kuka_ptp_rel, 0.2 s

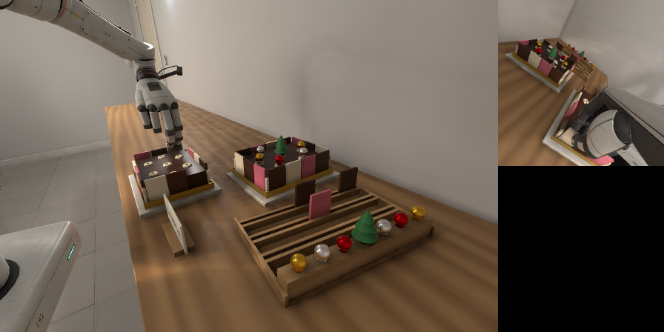R joints -57 30 82 -68 121 98, 438 369 897, 0 -5 -100, 18 -98 5, 2, tips 21 55 177, 34 77 178, 9 78 178, -15 61 79, -31 59 72. Torso joints 395. Camera 438 -406 1121, 27 87 -41, 94 -33 -6

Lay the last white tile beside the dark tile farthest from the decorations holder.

PTP_REL {A1 0.10, A2 0.43, A3 0.39, A4 0.67, A5 -1.19, A6 0.96}
GRIP(0.2)
